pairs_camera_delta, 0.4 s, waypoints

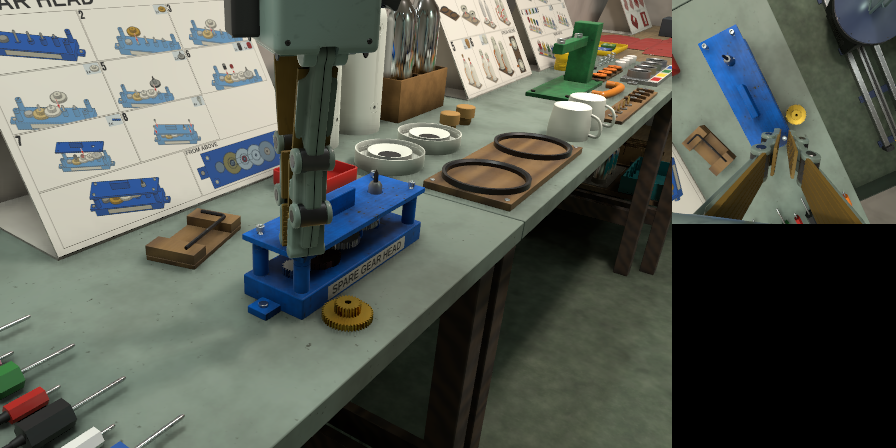R -31 2 559, -4 91 42, 35 41 -84, 14. Base. Camera 331, 4 -91 -42

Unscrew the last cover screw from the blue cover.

position x=+0 y=+0 z=+0 rotation rx=-0.6 ry=+12.9 rz=+6.0 | base forward=+0 left=+0 turn_left=+0.0
